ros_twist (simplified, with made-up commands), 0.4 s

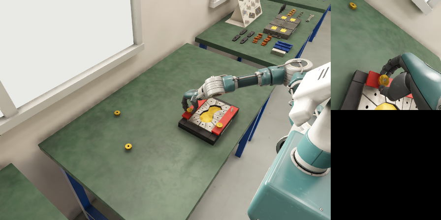R 533 -296 916, 0 0 -100, 98 -19 0, 22, tips 13 26 124, 25 62 125, 6 64 126, -10 43 56, -22 42 51. Base. Camera 131 436 1696, 43 -58 -69, -79 -62 2

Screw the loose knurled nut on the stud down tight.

twist: {linear: {x: 0.002, y: 0.000, z: -0.002}, angular: {x: -0.02, y: -0.01, z: -1.94}}
gripper: {position: 0.000}
thumb: {thumb_x: -0.008, thumb_y: -0.016, thumb_z: 0.006}
index: {index_x: 0.001, index_y: 0.007, index_z: 0.003}
middle: {middle_x: 0.001, middle_y: 0.012, middle_z: 0.005}
ring: {ring_x: 0.000, ring_y: 0.000, ring_z: 0.000}
little: {little_x: 0.000, little_y: 0.000, little_z: 0.000}
cmd_vel: {linear: {x: 0.000, y: 0.000}, angular: {z: 0.003}}
